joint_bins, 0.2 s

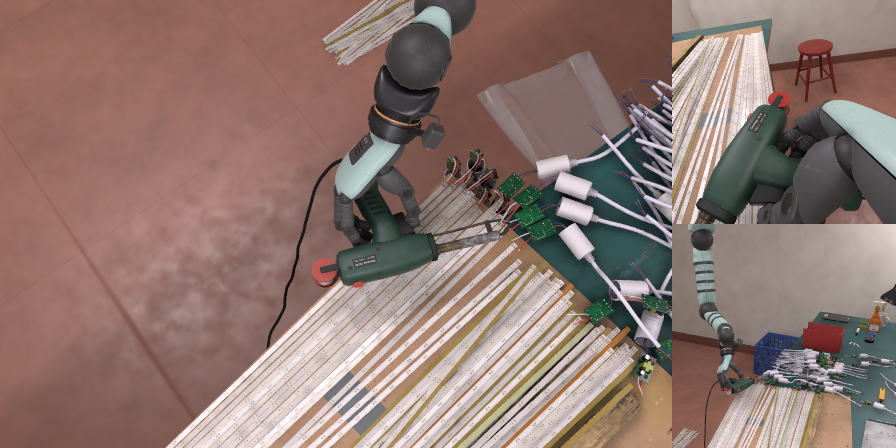R joints -12 9 84 19 -47 61, 581 87 63, 42 50 -76, 62 -77 -16, 51, tips 14 8 124, 23 77 126, 5 70 125, -13 68 122, -37 89 109. Torso joints 323. Base. Camera 886 139 1139, -26 -10 -96, -33 94 -1

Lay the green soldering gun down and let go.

122 138 117 147 117 104 97 129 128 128 128 128 128 128 128 128 128 128 128 128 128 128 128 128 128 128
